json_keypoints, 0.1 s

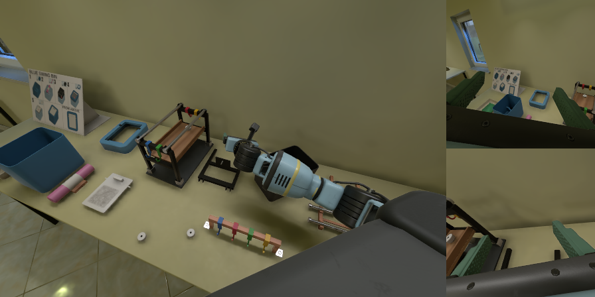R 664 -276 156, 88 -26 -41, -37 -91 -22, 98. L 405 402 619, 99 -12 -7, -13 -92 -37, 110. Base. Head -20 44. Camera 160 -28 637, 68 -25 -70, -34 -94 0
{"right": {"points": [558.5, -245.1, 204.9, 685.3, -222.3, 168.8, 642.1, -329.3, 143.2]}, "left": {"points": [286.5, 415.6, 626.8, 396.7, 341.6, 594.8, 414.1, 461.4, 642.3]}, "base": [0.0, 0.0, 0.000], "head": [-0.348, 0.769]}

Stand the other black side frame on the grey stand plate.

{"right": {"points": [561.5, -189.7, 189.1, 685.3, -184.5, 138.6, 626.1, -285.3, 121.4]}, "left": {"points": [286.4, 415.8, 626.7, 396.5, 341.7, 594.8, 414.1, 461.4, 642.3]}, "base": [0.0, -0.3, 0.000]}
